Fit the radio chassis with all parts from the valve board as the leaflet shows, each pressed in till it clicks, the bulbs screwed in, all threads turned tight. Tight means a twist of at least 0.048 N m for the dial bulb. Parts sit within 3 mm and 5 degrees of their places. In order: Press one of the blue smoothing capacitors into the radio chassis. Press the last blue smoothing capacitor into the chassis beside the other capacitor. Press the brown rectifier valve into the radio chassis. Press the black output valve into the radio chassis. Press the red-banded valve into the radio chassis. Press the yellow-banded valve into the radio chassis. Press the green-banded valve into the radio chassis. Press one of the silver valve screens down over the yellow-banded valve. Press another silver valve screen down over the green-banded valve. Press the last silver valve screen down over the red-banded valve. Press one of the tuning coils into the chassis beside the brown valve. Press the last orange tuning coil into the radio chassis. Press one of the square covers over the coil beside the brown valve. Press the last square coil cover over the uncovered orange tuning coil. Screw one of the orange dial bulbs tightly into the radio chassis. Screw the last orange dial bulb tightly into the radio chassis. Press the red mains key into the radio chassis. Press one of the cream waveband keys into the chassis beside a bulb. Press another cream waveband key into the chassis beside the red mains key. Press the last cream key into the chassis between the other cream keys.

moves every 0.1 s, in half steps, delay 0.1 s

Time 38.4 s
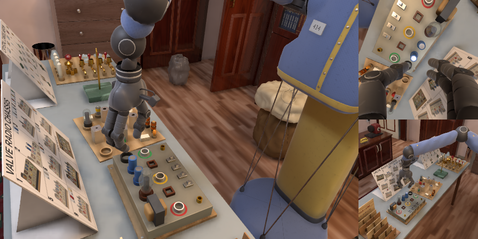C534 R469618405498600499446498416042t500467677i515532678m485532678e502502509

R429506598e475506569
R431506597e479506567
R430508602502502499500e480510566
R430508600e483512563
R429512598e485514559
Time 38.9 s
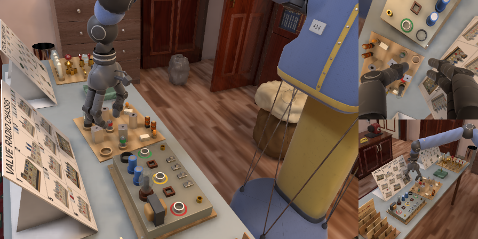C534 R450621433499600499446499416042t500467677i515532678m485532678e496502530

R433514596e487516554
R433516596e489516550
R436518590e489520541
R444524580e490524531
R454528565e491528524
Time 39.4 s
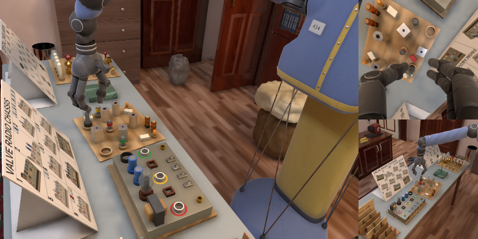C534 R431626459500600500445500416042t500467677i515532678m485532678e494505545

R468530548e492528509
R480526530500500500500
R492522514
R500512507
hold
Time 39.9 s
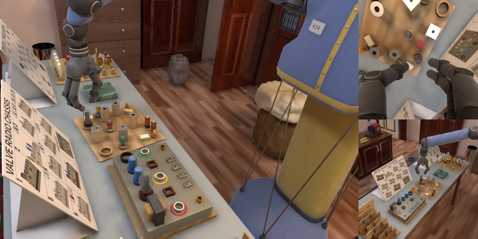C534 R424634469500600499445500416042t500467677i515532678m485532678e492510548

hold
R503496498
hold
hold
R504512500t500505500i500495500m500495500
R504526500e493536495
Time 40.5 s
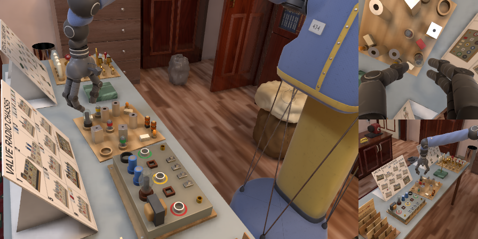C534 R424635469500600500445500416042t500467677i515532678m485531678e492511548

R503532498t500505500i500495500e490550494
R502530499t500506498i500495499m500495499e493542495
R503526501t500501500i500499500m500499500e495530491
R503514498e497522495
R503508498
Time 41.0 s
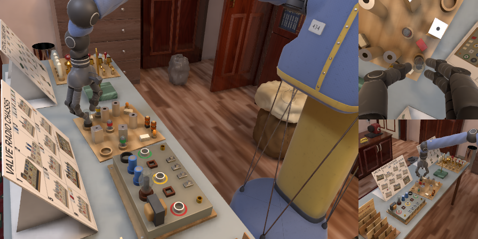C534 R424643469500600500445500416028t500474676i515525678m485525678e491518548

R503504501
hold
hold
hold
Rt500505500i500496500m500495500
hold
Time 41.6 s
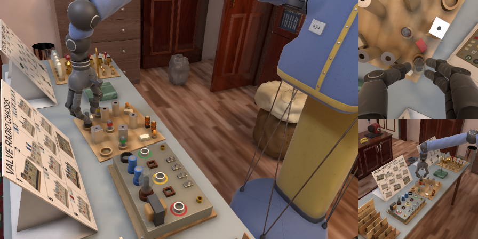C534 R424645469500600500445500416029t500474676i515525678m485525678e490519549

R503498498t500505500i500495500m500495500
Rt500505500i500495500m500495500
Rt500499500i500495500m500499500
Rt500499500i500495500m500501500
Rt500507498i500497499m500495498
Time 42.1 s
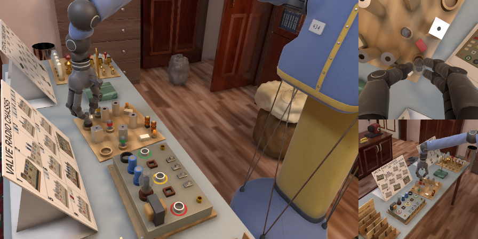C534 R424645469500600500445500416022t500476677i515519678m485521678e490519548

Rt500520493i500490496m500486495
Rt500521492i500488495m500485495
R503496501t500521491i500485494m500483494
R503490501t500521490i500484493m500482493
R503478501
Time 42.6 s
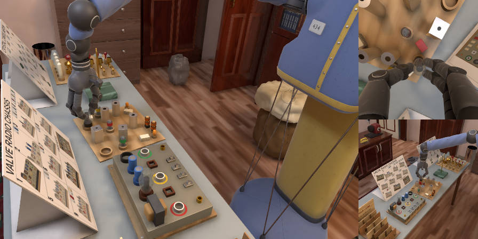C534 R424645469500600500445500416017t500480676i515519678m485520678e490519549

R505460497t500521491
R508442493
R519434480
R538432458e508466474
R557442435e509468460
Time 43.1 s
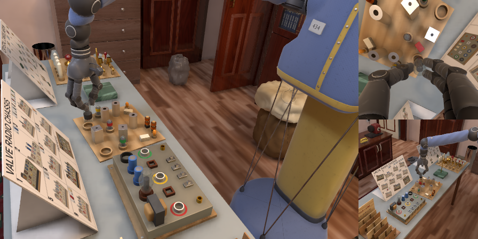C534 R428630464500600499445499416017t500480676i515519678m485520678e492511548

R572456417e508480449
R581472408i500484494e507492443
R582482405e507498436
R581490408t500520491e508502433
R584494406
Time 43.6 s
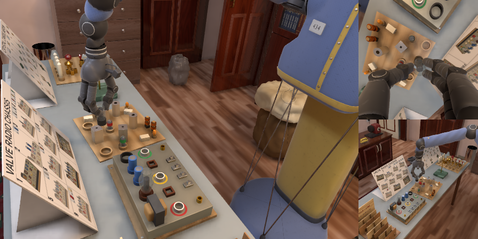C534 R448624440500600500445500416017t500480676i515519678m485520678e494506534

R579496409500498500500
R574502416
R563508429e511514438
R552510442e511510447
R537512460t500522490i500483493m500481492
